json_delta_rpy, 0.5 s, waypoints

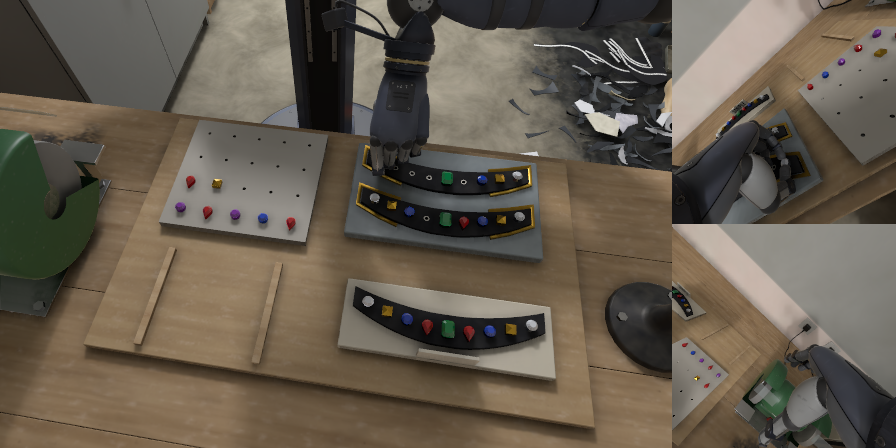R 451 -292 343, 0 0 -100, 100 0 0, 96, tips 15 -12 123, 21 106 124, 4 106 125, -13 107 122, -28 104 102. L 442 100 32, 3 0 -100, -98 17 -3, 2, tips 18 -34 106, 18 -58 108, 6 -45 63, -10 -42 56, -22 -41 51. Camera 863 32 585, -50 0 -87, 0 100 0

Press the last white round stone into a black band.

{"right": {"position": {"x": 0.4, "y": -0.2, "z": -0.3}}, "left": {"position": {"x": 0.3, "y": -0.2, "z": -15.0}, "rotation": {"roll": -0.2, "pitch": 0.1, "yaw": -0.5}, "grip": 0.00, "thumb": {"thumb_x": 1.0, "thumb_y": -13.0, "thumb_z": -6.0}, "index": {"index_x": 2.0, "index_y": 11.0, "index_z": -6.0}, "ring": {"ring_x": -0.1, "ring_y": -0.2, "ring_z": -0.3}, "little": {"little_x": 0.4, "little_y": 0.0, "little_z": 0.0}}}
